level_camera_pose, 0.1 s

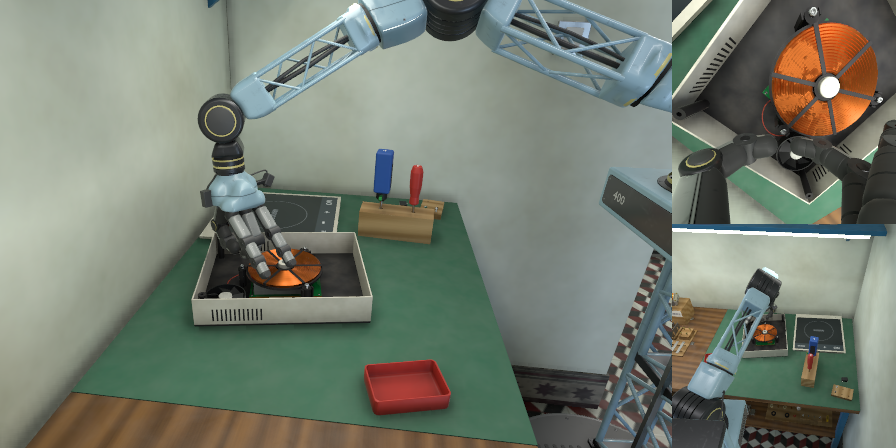R -178 476 840, 8 99 -7, 70 -10 -71, 15, tips 0 -20 158, 30 125 157, 0 18 160, -30 125 157. Base. Camera 557, 2 43 90, 100 -4 0
R456619460508599493570490429015t500500500i500500500m500500500r500500500 B500500500

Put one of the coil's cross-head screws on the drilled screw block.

R456621460508599493570490429015r500501500
